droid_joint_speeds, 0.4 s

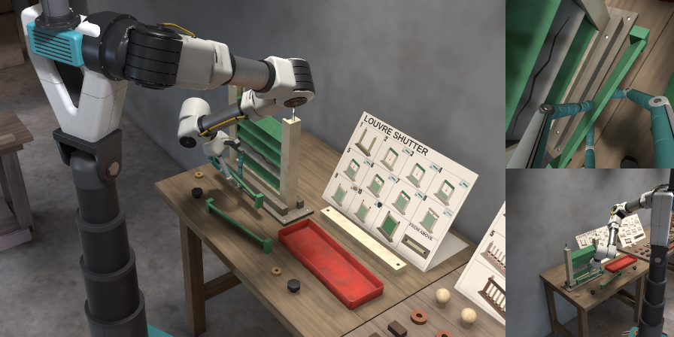R joints 67 25 -126 107 29 -78 -43, 494 -102 80, 42 -24 -88, -78 40 -48, 39, tips 0 3 199, 33 20 200, -31 18 199. Torso joints 514. Base. Camera -870 -965 1206, 71 42 -56, 52 -86 0

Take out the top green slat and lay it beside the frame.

[-0.27, 0.01, 0.18, -0.23, -0.16, 0.04, -0.16, 0.77, 0.000, 0.000, 0.000, 0.000, 0.000, 0.000, 0.000, 0.000, 0.000, 0.000, 0.000, 0.000, 0.000]
